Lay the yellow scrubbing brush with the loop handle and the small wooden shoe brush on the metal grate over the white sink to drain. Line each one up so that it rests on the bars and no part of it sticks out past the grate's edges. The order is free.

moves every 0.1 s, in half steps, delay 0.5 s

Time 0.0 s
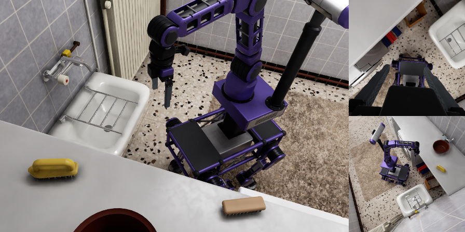C550 R500674414500600501454499589080e570611468

hold
R504502496
R511506489
R524510476
R538518463500502502500
R553524451497506506500
R564530440495508510500
R570532434495510512500
R571534430493510511500
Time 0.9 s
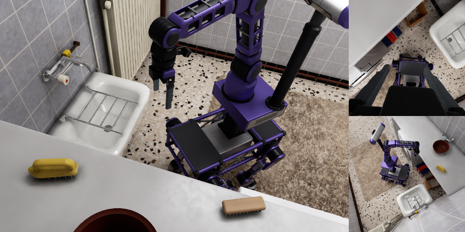C550 R502675413500600501454499589080e570611468

R571534430493510511500
R571534430495512512500
R571534430495512514500
R571534432495512514500
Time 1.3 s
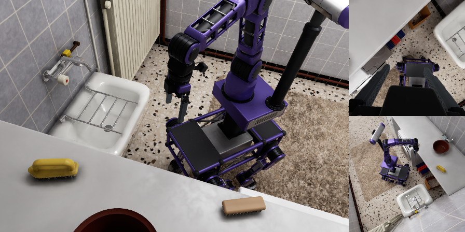C550 R514680401495600499458499591080e575610468

R571534432495512514500
R571534432495510514500
R571534432495510512500
R571532432495512512500
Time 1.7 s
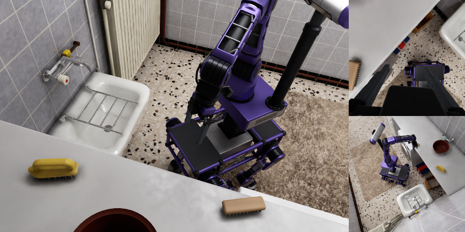C550 R529688386485599496466499594080e579610466

R571534432497512514500
R571534432497512514500
R569534432497510514500
R569534432497510512500
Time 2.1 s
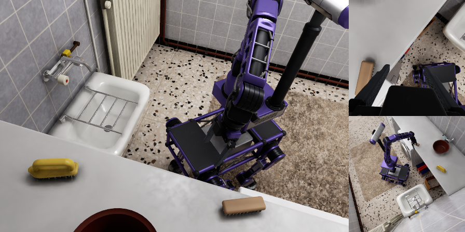C550 R543695371475597494474499597080e581611459

R566530440497508510500
R557526449497506506500
R542520462
R526514474500500502500
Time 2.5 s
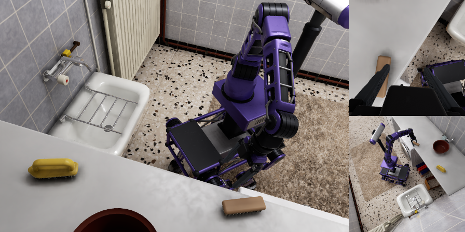C550 R558702357465593494483499599080e584616446

R513506487
hold
hold
hold
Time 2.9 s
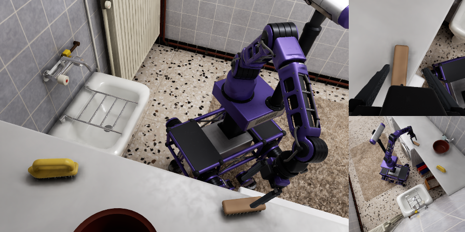C550 R571708344459591495488500599080e590624432

R498502500
R496508498
R492516497500500500495
R484530495
R478544494498500498497
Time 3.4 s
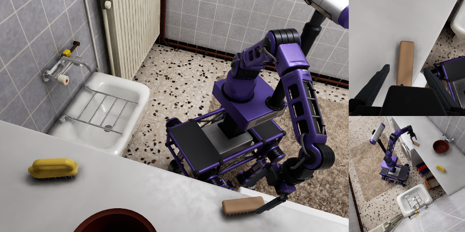C550 R574709342458591495488500599080e592627429

R480552494
R484548497500500500500
R490536497
R494524499
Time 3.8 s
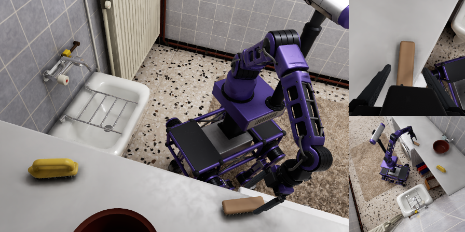C550 R573712341458591495488500599075e591628428

R498512500
hold
hold
R500498500500500500460
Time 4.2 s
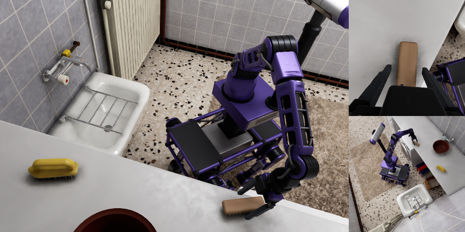C550 R569722340458591495488500599072e590630425

R500498500500500500460
R500500500500500500460
R500500500500500500460
R500500500500500500490
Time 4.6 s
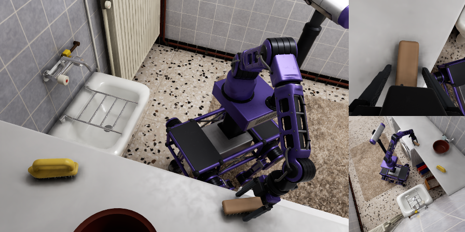C550 R568724340458591495488500599072e590631424

R500500500500500500490
R500500500500500500490
R500492500
R502482500
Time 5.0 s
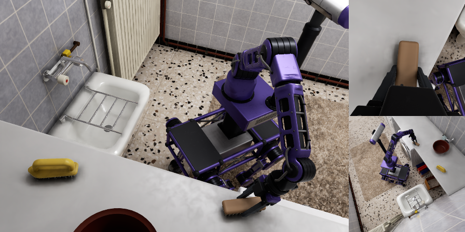C550 R568724340458591495488500599043e590631424

R502466504
R501454508
R501448512
R503448516
R503462514
R501478510
R500492504
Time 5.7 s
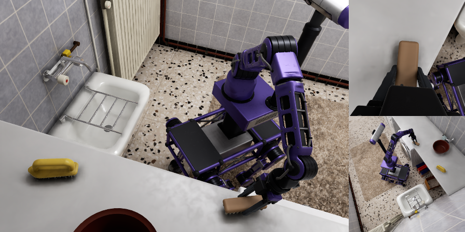C550 R568720340458591495488500599043e590630425

R500496502
hold
hold
R493500509
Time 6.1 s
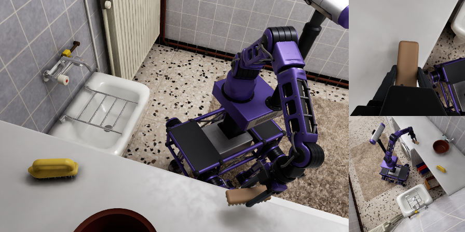C550 R569710343458591495488500599043e590626430

R484500521
R470502539
R459504556
R445504575500502500500
R436506584
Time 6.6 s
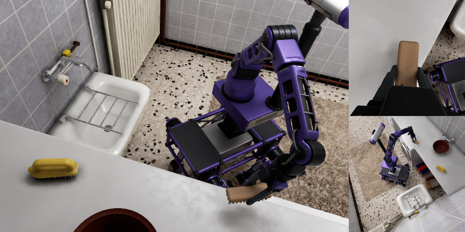C550 R569709344458591495488500599043e590625431

R432510588500504500500
R432512588500504500500
R430514588502506500500
R428516588502506500500
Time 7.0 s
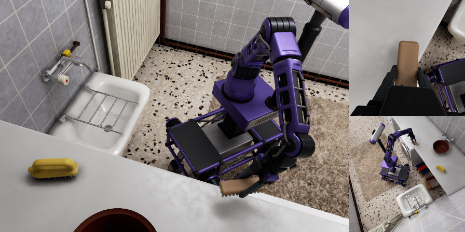C550 R563710352458591495488500599043e588621437

R430520584500506500500
R430522584500508500500
R428526584500508500500
R428528580500506500500
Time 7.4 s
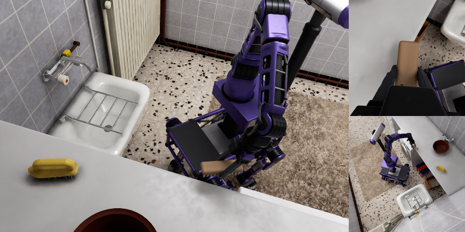C550 R549712370458591495490501600043e586614451

R428530580502506502500
R428532580502506502500
R428534580500506500500
R428536582500506500500
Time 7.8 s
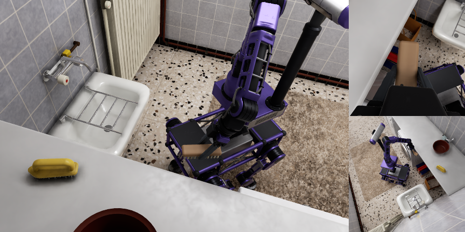C550 R534716389458591497495501600043e584611461

R430538580500508500500
R432540580500508500500
R432538580500506500500
R432538582500506502500
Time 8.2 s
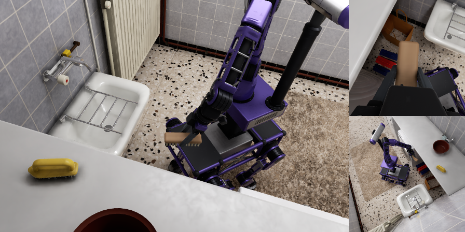C550 R519723407458591500500500600043e581610465

R434538584500506502500
R436538582500506500500
R434538584500506500500
R434538584500508500500
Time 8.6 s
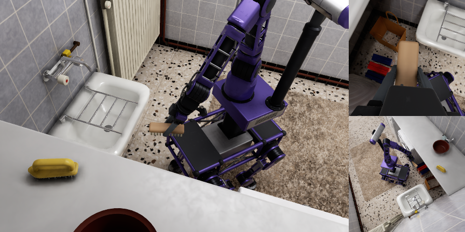C550 R504731424458591502505500600043e576611465

R436538584502508502500
R438538585502506502500
R438538587500506500500
R440540587500506500500
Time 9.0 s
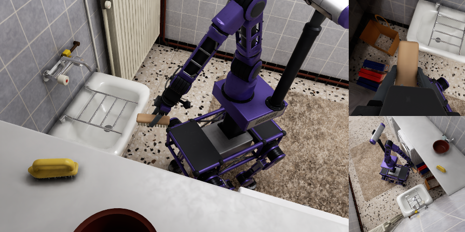C550 R490740442459591503509500600043e567613464

R440540585500506502500
R440540583500506502500
R440542587500506500500
R440542585500506500500
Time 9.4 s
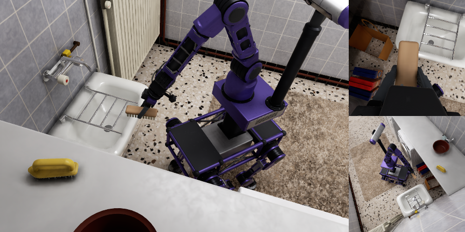C550 R477748460458591506514500599043e553618465

R440544585500506502500
R440544585500506502500
R442546583500506500500
R442548583500508500500
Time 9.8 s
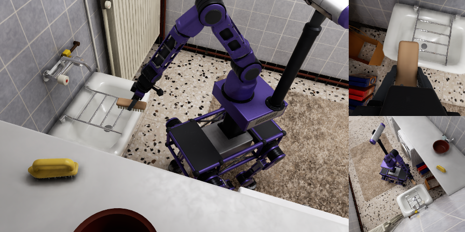C550 R464757479459591508519500598043e539626473

R442552581500508502500
R444554579500506502500e465570573
R444558579500506502500
R445562577500506502500
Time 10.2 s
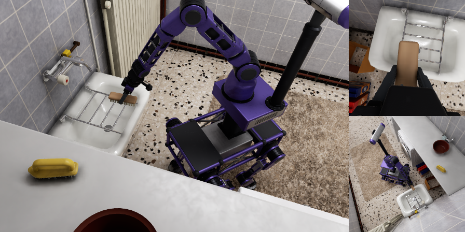C550 R451767497459591510523500597043e526636486

R445564569
R448570567500504500500
R450576560
R456578546
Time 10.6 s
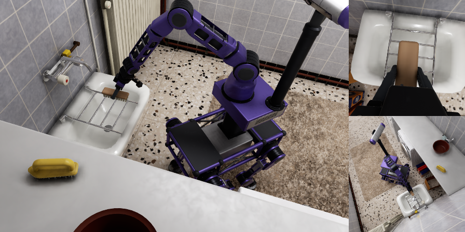C550 R439778515460591512528500596043e517650502

R465572529
R477562514
R486544503
R490528501
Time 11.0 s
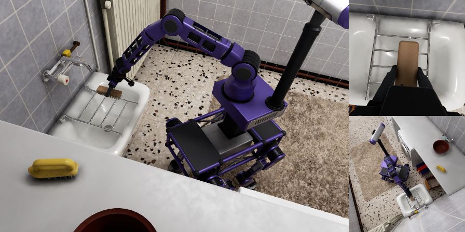C550 R428793531460591513531500595043e512669517

R494512499
hold
R500500498
hold
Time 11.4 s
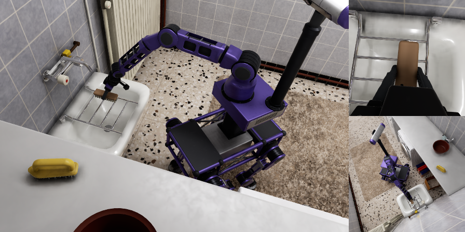C550 R421808538461591513532500595043e510690522

hold
hold
R500502500
R502506500
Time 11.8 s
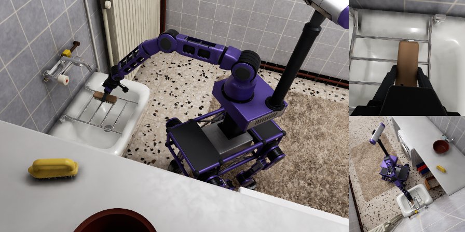C550 R419812538460591513531500595043e509695522

R502508500
R504510500
R504510498
R504510498
R502510500
R502510502
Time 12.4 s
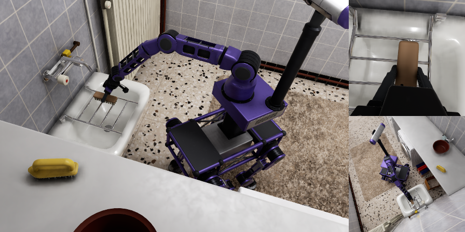C550 R420813538460591513531500595043e509695521

R504510500
R504508500
R504510500
R502510500
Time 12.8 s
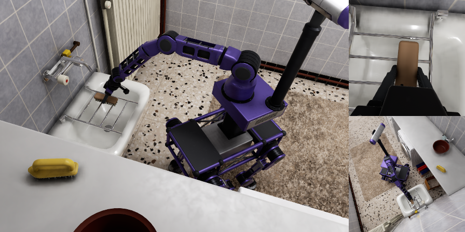C550 R420815538460591513531500595043e509696521

R502510500
R500510500
R500500500
hold
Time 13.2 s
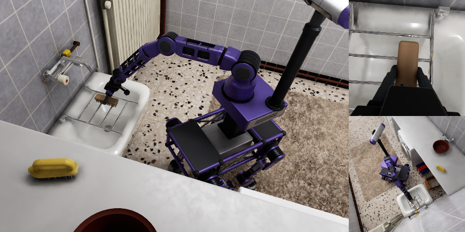C550 R421817538460591513531500595043e509698521

hold
hold
hold
hold
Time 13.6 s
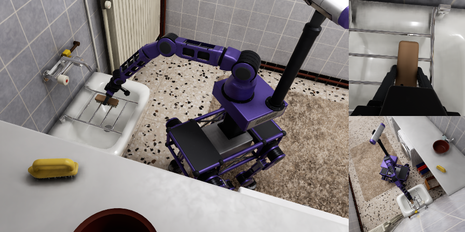C550 R421818538461591513531500595043e509699521

R500500500500500500519
hold
hold
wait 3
R502488498
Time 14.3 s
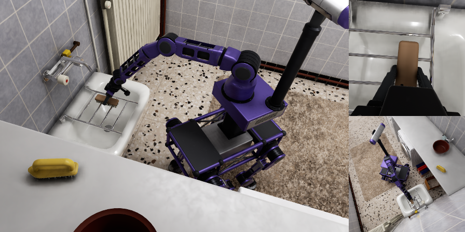C550 R421818538460591513531500595044e509699521

R506474499
R508448497
R511428493
R512408479500500502500
R513402463500500502503
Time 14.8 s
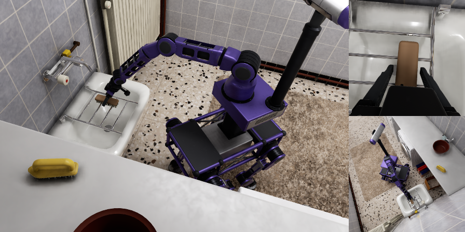C550 R421818538460591513531500595062e509699521

R511400447502498502500
R508406436502496502500
R505410426502494504500
R503414422501494506504
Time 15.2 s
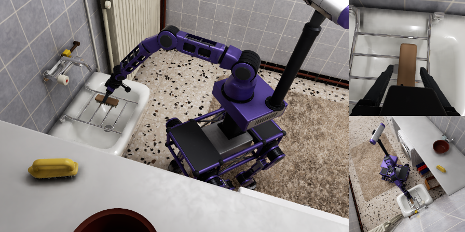C550 R423808537460591513531500595062e509687520

R501418420501494508500
R500420418503494508500
R500422416503494506500
R498422411501492508504
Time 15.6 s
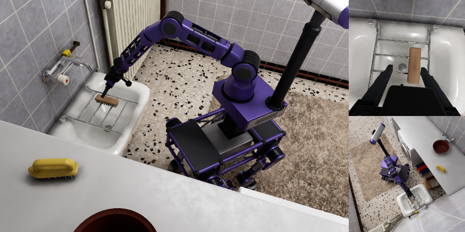C550 R425787527457589513530500595065e512666512

R500424414501492508500
R498426411501494508500e535456447
R498428409501494508500e535462451
R496428411503494508505
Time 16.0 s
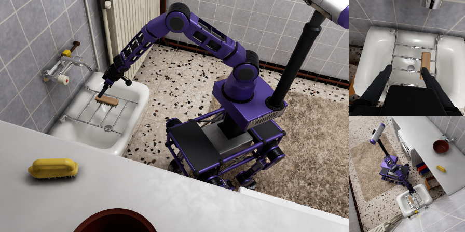C550 R425769510451587513526500597069e516650497

R498428409503494508500
R497428407501492508500
R496432409501492508500
R495432407501494508500
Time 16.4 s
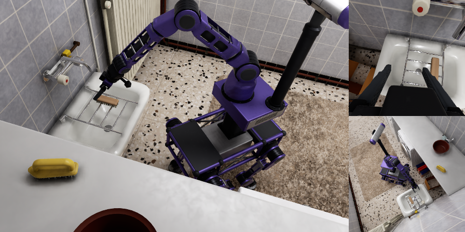C550 R425753491446583511521500598073e523639484

R497432405501494508500
R497432407501494508500
R497432405501492508500
R495434403499492510500
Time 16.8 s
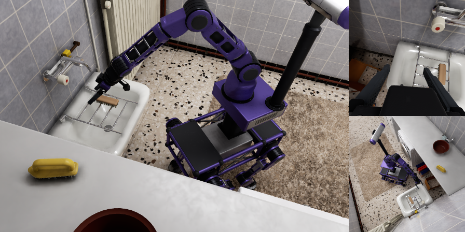C550 R424737472440579510516500599078e531632474

R495436403499494510500
R495438401501494508500e510500475
R495440403501494508500
R495442403499494508500
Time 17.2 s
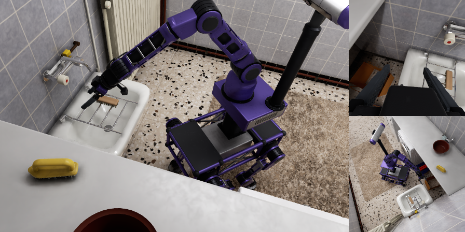C550 R423722452435575507511500599078e537628466

R496448393499492510500
R496456393501492510500
R496468391501494510500
R496480387499494508500
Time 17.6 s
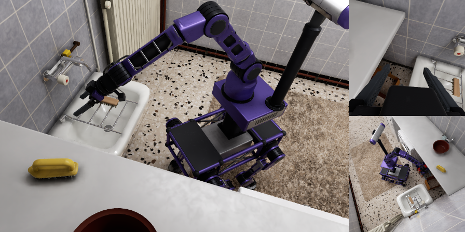C550 R422708431430571504506500600078e541628460

R496498387499494506500
R496514389499496506500
R497524401
R495526419500498504500
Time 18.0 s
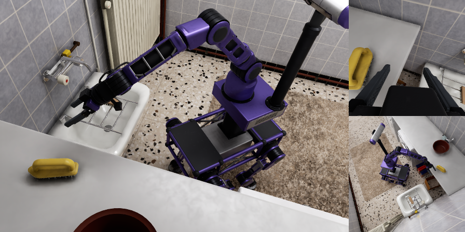C550 R420697409425566501501500600078e541631452

R497520445
R499514466
R499504484
hold
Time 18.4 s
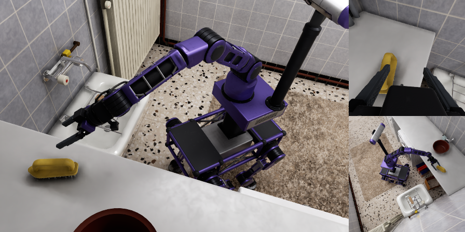C550 R420696385422563498497500600078e538642440

hold
hold
hold
hold
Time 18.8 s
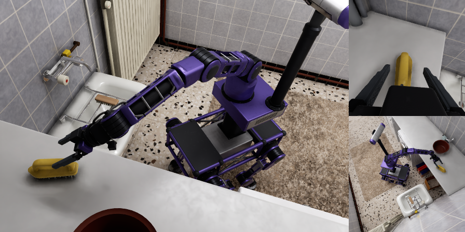C550 R419700372421561498497500600078e535653432

R498500500
hold
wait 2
R494504499500500502500
R486510499499498506489
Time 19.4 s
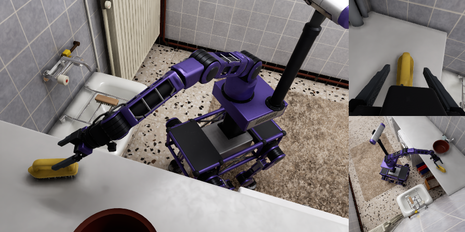C550 R419700371421561497496500600078e535654431

R478518498499498512500
R472524495498498518483
R468532495499500516500
R470536497499500512500
R478530498
